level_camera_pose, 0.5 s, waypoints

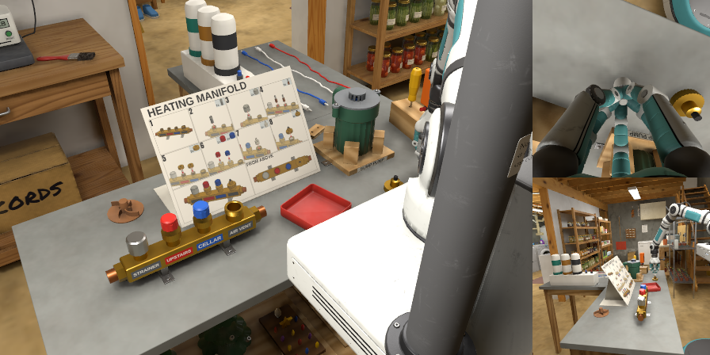R 413 736 1068, 0 100 0, -100 0 8, 7, tips 0 -8 146, 10 -3 147, 8 11 146, -8 10 146, -9 -2 148. Base. Camera 783, -2 59 81, 100 4 0
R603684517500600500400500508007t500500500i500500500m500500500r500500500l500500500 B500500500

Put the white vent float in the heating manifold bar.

R600672515501600506400501500000t500515490i478507485m486482486r513483486l525507482
